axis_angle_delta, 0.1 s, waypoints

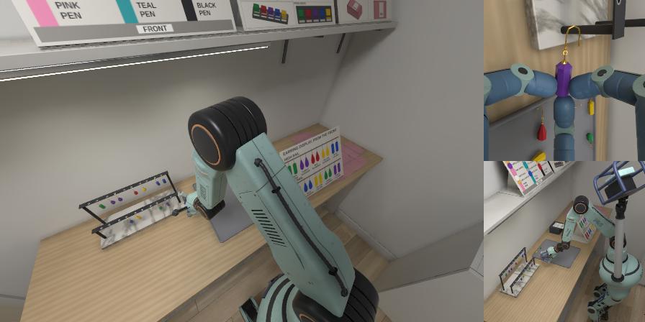R 519 159 81, 70 22 -68, 66 -55 51, 10, tips 0 -15 133, 10 7 133, -10 6 133. Base. Camera 42 167 739, 61 -38 -70, -53 -85 0

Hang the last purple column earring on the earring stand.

position: -0.4 2.3 0.2; rotation: 0.81 0.08 -0.59 38.2; gripper: 0.9; thumb: 0.0 0.1 -0.1; index: -0.1 -0.2 -0.1; middle: 0.1 -0.1 -0.1
base: 0.0 0.0 0.0
